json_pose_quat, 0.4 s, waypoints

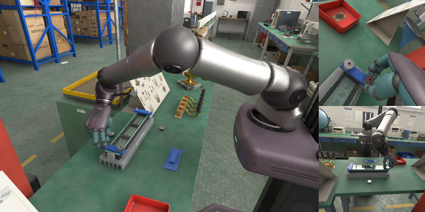R 591 130 914, -1 0 -100, -11 99 0, 16, tips 14 30 125, 25 61 126, 6 62 125, -10 43 55, -22 42 51. Base. Camera 258 587 1376, 24 -84 -49, -95 -30 4
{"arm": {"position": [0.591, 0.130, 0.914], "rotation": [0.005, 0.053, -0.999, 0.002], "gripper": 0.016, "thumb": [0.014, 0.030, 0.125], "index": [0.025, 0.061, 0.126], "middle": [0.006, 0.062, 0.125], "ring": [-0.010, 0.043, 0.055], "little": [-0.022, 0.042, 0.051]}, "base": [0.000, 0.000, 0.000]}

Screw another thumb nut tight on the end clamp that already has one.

{"arm": {"position": [0.591, 0.129, 0.914], "rotation": [0.000, -0.385, -0.923, 0.001], "gripper": 0.002, "thumb": [0.019, 0.049, 0.119], "index": [0.022, 0.050, 0.122], "middle": [0.005, 0.055, 0.122], "ring": [-0.010, 0.044, 0.055]}, "base": [0.000, 0.000, 0.001]}
